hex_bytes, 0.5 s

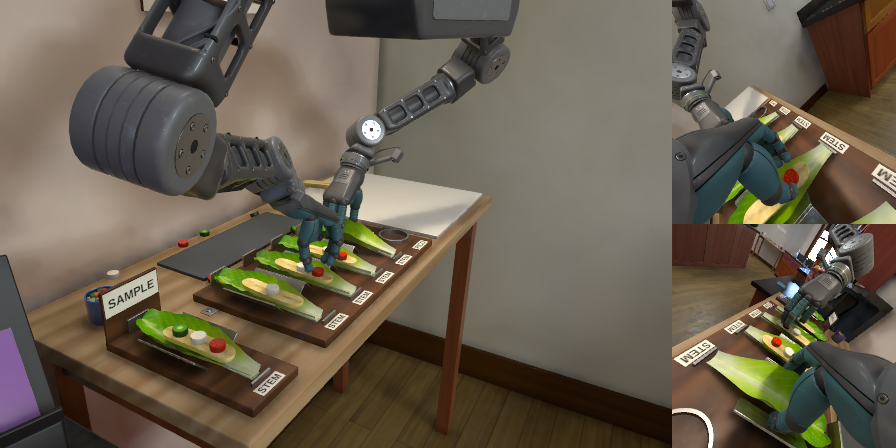R 27 434 1050, -1 100 -1, -50 -1 -86, 46, tips 15 18 124, 24 79 126, 7 80 126, -10 41 65. L -24 415 864, -1 100 0, -71 -1 -71, 30, tips 15 -24 125, 23 -69 125, 6 -70 125, -10 -41 65. Base. Camera 479, 1 37 93, 100 -2 0

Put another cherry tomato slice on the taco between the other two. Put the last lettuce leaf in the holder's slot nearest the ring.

7FD80179F8137F87FF00080A7367CC7FE84B7F37FE8407FA8007F380B80B7F965C800800800AFB800800800800800800800800800800800800800800800
